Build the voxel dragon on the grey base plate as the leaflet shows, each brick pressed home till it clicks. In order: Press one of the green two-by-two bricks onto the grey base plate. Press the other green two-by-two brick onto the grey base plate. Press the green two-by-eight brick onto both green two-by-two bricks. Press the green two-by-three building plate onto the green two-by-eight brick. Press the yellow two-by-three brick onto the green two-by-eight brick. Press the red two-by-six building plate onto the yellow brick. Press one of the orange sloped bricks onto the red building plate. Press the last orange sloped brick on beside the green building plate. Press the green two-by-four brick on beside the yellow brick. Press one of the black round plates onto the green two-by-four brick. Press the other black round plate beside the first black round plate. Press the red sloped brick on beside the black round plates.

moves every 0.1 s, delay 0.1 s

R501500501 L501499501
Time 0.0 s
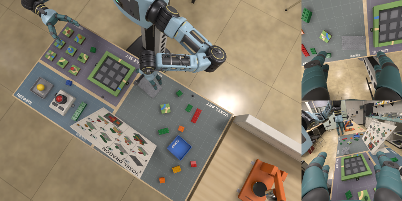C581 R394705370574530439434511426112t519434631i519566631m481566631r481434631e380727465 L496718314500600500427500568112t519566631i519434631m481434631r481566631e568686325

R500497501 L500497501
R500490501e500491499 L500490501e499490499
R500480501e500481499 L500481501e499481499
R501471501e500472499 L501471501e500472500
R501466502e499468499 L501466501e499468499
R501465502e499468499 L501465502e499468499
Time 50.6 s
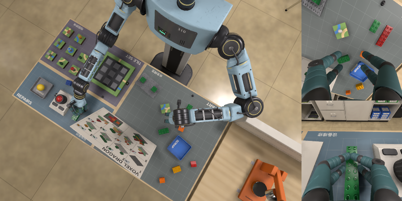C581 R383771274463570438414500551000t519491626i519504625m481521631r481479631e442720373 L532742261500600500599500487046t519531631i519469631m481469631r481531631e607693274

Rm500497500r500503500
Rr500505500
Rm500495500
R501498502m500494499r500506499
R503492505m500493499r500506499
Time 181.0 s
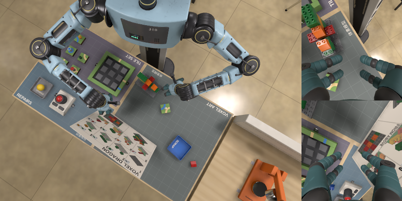C581 R438740281500600500493500400046t519469631i519531631m481531631r481469631e384680335 L532754310483593534591501542030t519522609i519475610m481475610r481524610e611694323

L558523478482518493500t500499499i500502499m500502499r500498499
L557527479482519495500t500494497i500506496m500507496r500494496
L554533479483518496500t500498499i500503499m500503499r500497499
L549536481484518497500t500496498i500507497m500507497r500493497
L539537485487514497500t500502502i500499502m500499502r500501502
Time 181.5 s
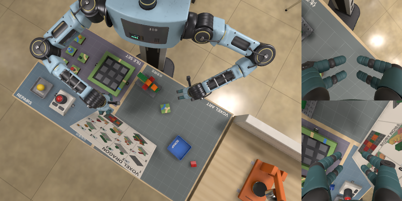C581 R438740281500600500493500400046t519469631i519531631m481531631r481469631e384680335 L556763300497599513598501517018t519516607i519483607m481483607r481517607e618679329

L528533489490511498500
L516523494
L507512498
hold
L500501501499500500500
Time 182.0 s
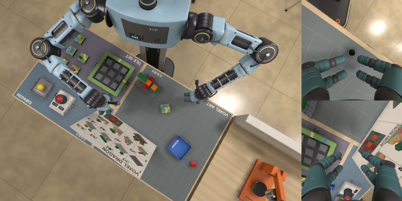C581 R438740281500600500493500400046t519469631i519531631m481531631r481469631e384680335 L567775295500600501600500503020t519518609i519482609m481482609r481518609e619677331

hold
hold
hold
L499503502
L498507502
L498511502
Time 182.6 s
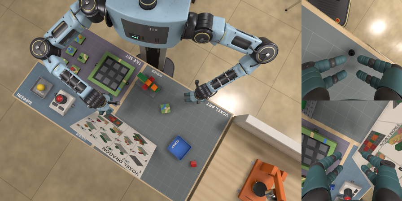C581 R438740281500600500493500400046t519469631i519531631m481531631r481469631e384680335 L567776295500600500600500503020t519518609i519482609m481482609r481518609e619677331

L499512501
L500510500
L500507500
hold
hold
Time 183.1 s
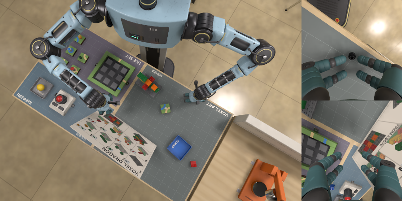C581 R438740281500600500493500400046t519469631i519531631m481531631r481469631e384680335 L567780295500600500600500503020t519518609i519482609m481482609r481518609e618681331

hold
hold
Lt500495500i500505500m500505500r500495500
hold
Lt500495500i500505500m500505500
Lt500495500i500505500m500505500r500495500
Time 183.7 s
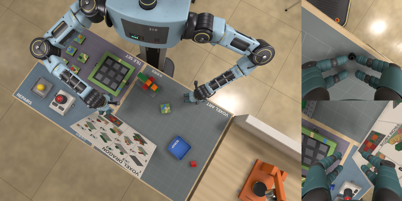C581 R438740281500600500493500400046t519469631i519531631m481531631r481469631e384680335 L567780295500600500600500503012t519514609i519485609m481486609r481514609e618681331

Lt500495500i500505500m500505500r500495500
Lt500495500i500505500m500505500r500495500
Lt500500499i500505500m500505500r500495500
Lt500501499i500500499m500505500r500495500
Lt500499499i500501499m500501500r500499500
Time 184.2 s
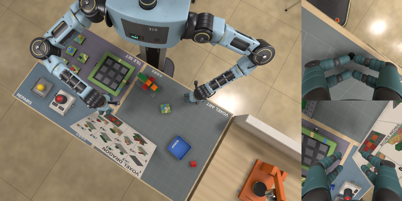C581 R438740282500600500493500400046t519469631i519531631m481531631r481469631e384680335 L567780295500600500600500503005t519511610i519489610m481492609r481508609e618681331

Lt500496498i500503497m500502498r500498498
Lt500495498i500505497m500503497r500497497
Lt500495497i500506496m500504496r500496496
Lt500495497i500507496
Lt500494497i500508495m500504497r500496497
Lt500494496m500505496r500495496
Li500509494
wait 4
L496492502500499500500
L492484503
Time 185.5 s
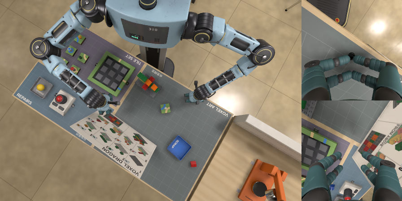C581 R438740281500600500493500400046t519469631i519531631m481531631r481469631e384680335 L567780295500600500600500503005t519510609i519489609m481494607r481506607e618681331

L481473506500498500500
L470466509501497500500
L458463513501496500500
L449462515502495500500
L443464517502496500500
